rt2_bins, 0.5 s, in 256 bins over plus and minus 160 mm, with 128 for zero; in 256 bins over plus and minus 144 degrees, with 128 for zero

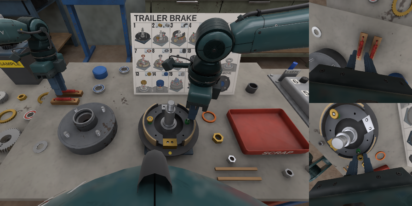R 374 -108 115, -1 -1 -100, 96 -26 0, 18. L 521 353 63, -20 -1 -98, 98 -1 -20, 23. Base. Camera 108 0 452, 66 0 -75, 0 -100 0

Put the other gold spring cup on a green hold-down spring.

0 126 132 124 128 128 128 225 128 128 127 128 128 128 202 128 128 128
